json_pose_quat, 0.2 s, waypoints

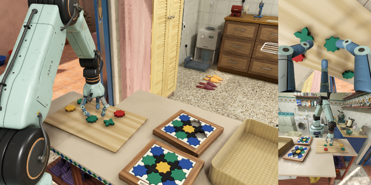R 487 165 66, 0 -1 -100, 11 99 -1, 59, tips 0 -37 147, 33 19 147, -32 19 147. Base. Camera -229 -378 641, 80 37 -48, 42 -91 0
{"arm": {"position": [0.487, 0.165, 0.066], "rotation": [0.001, 0.056, 0.998, -0.003], "gripper": 0.059, "thumb": [0.000, -0.037, 0.147], "index": [0.033, 0.019, 0.147], "middle": [-0.032, 0.019, 0.147]}, "base": [0.000, 0.000, 0.000]}

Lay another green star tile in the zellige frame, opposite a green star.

{"arm": {"position": [0.486, 0.186, 0.054], "rotation": [0.001, 0.050, 0.999, -0.001], "index": [0.032, 0.018, 0.147]}}
